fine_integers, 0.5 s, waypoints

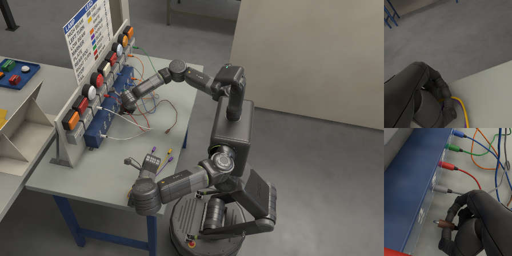R 627 -191 37, 39 22 -90, -8 -96 -27, 2, tips 18 34 107, 20 57 108, 7 46 63, -10 44 56, -23 42 51. L 400 304 1, 34 3 -94, 8 -100 0, 0, tips 18 -38 107, 19 -51 109, 6 -45 63, -10 -44 55, -22 -42 51. Base. Camera 67 969 1299, 8 -68 -73, -98 -20 8
62747,-19109,3691,-28294,1971,-5549,215,1794,3400,10655,2021,5666,10834,660,4564,6270,-1040,4356,5589,-2256,4195,5092,39995,30404,129,-30751,-1271,-5458,0,1834,-3770,10684,1933,-5089,10860,645,-4506,6265,-977,-4356,5531,-2211,-4192,5093,0,0,0

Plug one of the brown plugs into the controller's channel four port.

64983,-19050,3691,-28358,2117,-5456,0,1984,4413,10151,1992,4652,10265,662,4562,6279,-1074,4299,5504,-2220,4194,5113,39900,30372,158,-30752,-1127,-5374,39,1837,-4809,10066,2140,-3985,10129,646,-4507,6279,-1018,-4324,5567,-2175,-4189,5118,1,-1,0
